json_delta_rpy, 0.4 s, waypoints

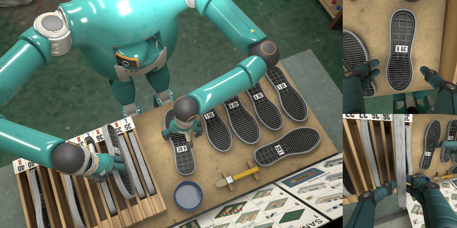R 490 -210 223, 4 27 -96, 1 96 27, 5, tips 0 -12 144, 12 10 145, -12 10 145. L 425 34 97, -2 -3 -100, -18 -98 3, 88, tips 0 53 146, 12 -52 147, -12 -52 147. Base. Camera 727 -110 1118, -35 13 -93, 38 92 -2

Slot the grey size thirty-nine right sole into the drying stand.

{"right": {"position": {"x": 8.4, "y": -94.7, "z": -11.6}, "rotation": {"roll": -16.1, "pitch": -0.7, "yaw": 0.4}, "grip": 0.00, "thumb": {"thumb_x": 0.0, "thumb_y": 20.5, "thumb_z": -10.9}, "index": {"index_x": 0.0, "index_y": -14.5, "index_z": -6.6}, "middle": {"middle_x": 0.0, "middle_y": -16.0, "middle_z": -7.2}}, "left": {"position": {"x": -0.4, "y": -0.2, "z": -6.1}, "rotation": {"roll": 2.0, "pitch": -0.7, "yaw": -0.2}, "thumb": {"thumb_x": 0.0, "thumb_y": -0.1, "thumb_z": 0.1}, "index": {"index_x": 0.0, "index_y": -0.9, "index_z": -0.1}, "middle": {"middle_x": 0.0, "middle_y": -0.5, "middle_z": 0.0}}}
